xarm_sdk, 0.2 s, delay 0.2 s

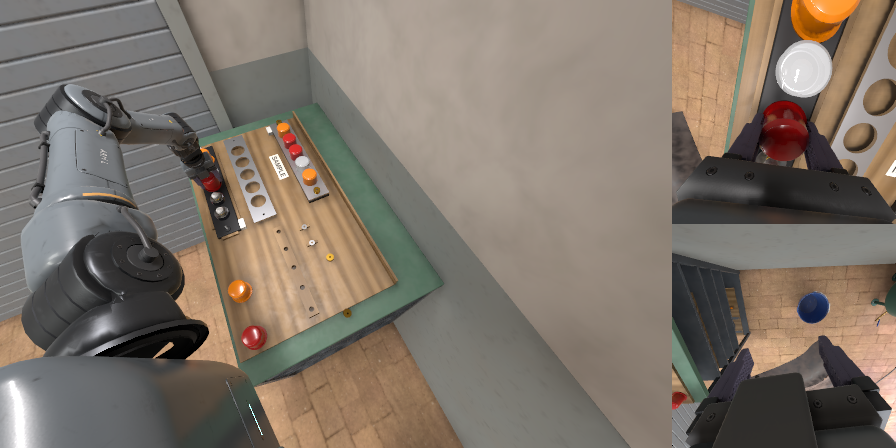R 363 -337 267, 0 0 -100, 0 -100 0, 94. L 149 828 67, 2 11 -99, 100 -5 1, 56. Base. Head 55 61. Camera 197 54 831, 27 40 -87, 82 -57 0
right.set_servo_cartesian([362.6, -336.6, 266.6, 180.0, 0.0, 0.0])
right.set_gripper_position(850)
left.set_servo_cartesian([149.5, 827.8, 66.5, 179.3, -6.6, 87.3])
left.set_gripper_position(504)
base.move(0.0, 0.0, 0.0)
head.move(55.5, 61.0)

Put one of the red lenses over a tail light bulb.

right.set_servo_cartesian([362.6, -336.5, 266.6, 180.0, 0.0, 0.0])
left.set_servo_cartesian([149.9, 831.3, 58.7, 179.8, -2.6, 87.3])
left.set_gripper_position(452)
base.move(-0.1, 0.0, 0.0)
